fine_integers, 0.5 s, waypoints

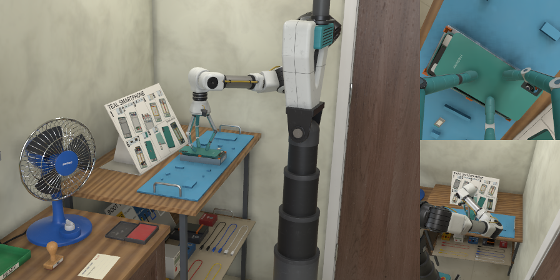R 491 -184 60, 0 0 -100, 98 19 0, 41, tips 0 -27 200, 24 14 200, -23 13 200. Base. Camera -507 1681 809, 43 -84 -32, -89 -46 1
49117,-18427,6048,-20029,-24176,19,4137,0,-2719,19965,2375,1359,19965,-2319,1323,19957,0,0,0

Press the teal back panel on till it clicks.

49214,-18416,5679,-20028,-24174,14,4223,0,-2726,19961,2416,1331,19965,-2329,1329,19951,-9,-7,0
